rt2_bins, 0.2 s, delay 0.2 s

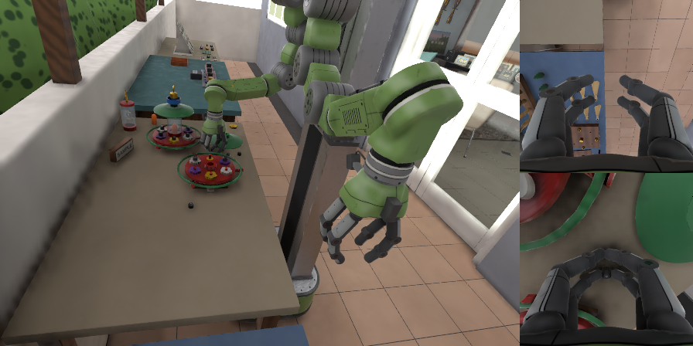R 317 -112 14, 0 0 -100, -88 -48 0, 0, tips 19 -8 143, 18 4 142, -18 14 146, -18 -14 145. L 133 655 269, 0 0 -100, -100 3 0, 36, tips 18 26 146, 18 -26 146, -18 -26 146, -18 26 146. Base. Camera 390 944 611, -22 -81 -54, -97 18 13

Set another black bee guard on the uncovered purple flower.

0 128 128 135 128 128 128 252 128 132 127 128 123 127 128 123 127 128 133 127 128 128 128 128 128 128 182 128 128 128 128 128 128 128 128 128 128 128 128 128 128 128
